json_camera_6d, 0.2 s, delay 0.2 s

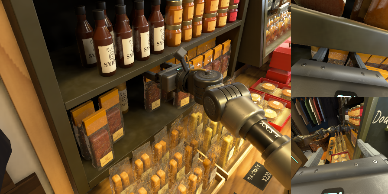R 578 -320 832, -75 45 -49, -66 -43 62, 110. L 28 -91 705, -63 -32 71, 77 -38 51, 71. Camera 476, -4 -83 -55
{"right": {"position": [0.578, -0.320, 0.832], "rotation": [-0.065, -0.785, -0.616, -0.662, -0.428, 0.615], "gripper": 0.110}, "left": {"position": [0.028, -0.091, 0.705], "rotation": [-0.100, -0.867, -0.488, 0.771, -0.378, 0.514], "gripper": 0.071}}

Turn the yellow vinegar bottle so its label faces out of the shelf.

{"right": {"position": [0.578, -0.320, 0.832], "rotation": [-0.064, -0.785, -0.616, -0.662, -0.428, 0.615], "gripper": 0.110}, "left": {"position": [0.039, -0.100, 0.683], "rotation": [-0.108, -0.868, -0.484, 0.771, -0.381, 0.511], "gripper": 0.071}}
